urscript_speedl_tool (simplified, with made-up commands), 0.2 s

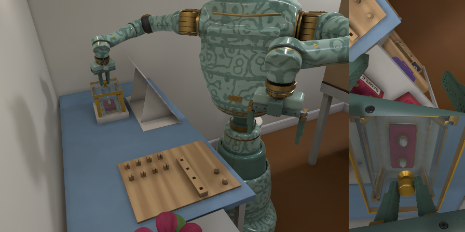R -388 509 1286, -15 97 21, -82 0 -58, 23. L 239 410 600, 0 100 0, 88 0 -48, 110. Base. Camera 685, -3 49 87, 100 6 0

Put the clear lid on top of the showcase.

right: speedl(in_tool([0.002, -0.002, 0.018, 0.00, 0.00, 0.00]), a=5)
right: rq_move(255)
left: speedl(in_tool([0.000, 0.000, 0.000, 0.00, 0.00, 0.00]), a=5)
left: rq_move(0)
set_base([0.000, 0.000, 0.00])
